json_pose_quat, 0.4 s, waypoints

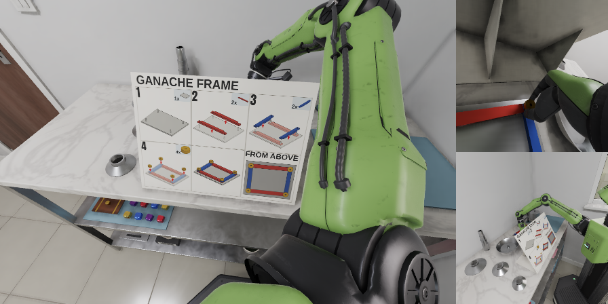R 477 -403 42, 0 0 -100, -3 100 0, 11, tips 16 29 125, 15 66 125, 6 45 69, -10 42 62. Base. Head -38 48. Camera 112 -49 448, 53 -41 -74, -62 -79 0
{"arm": {"position": [0.477, -0.403, 0.042], "rotation": [0.002, 0.015, -1.000, 0.000], "gripper": 0.011, "thumb": [0.016, 0.029, 0.125], "index": [0.015, 0.066, 0.125], "middle": [0.006, 0.045, 0.069], "ring": [-0.010, 0.042, 0.062]}, "base": [0.000, 0.000, 0.000], "head": [-0.663, 0.839]}

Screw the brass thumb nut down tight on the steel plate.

{"arm": {"position": [0.477, -0.404, 0.043], "rotation": [0.001, 0.015, -1.000, 0.001], "gripper": 0.018, "thumb": [0.012, 0.025, 0.125], "index": [0.020, 0.071, 0.126]}}
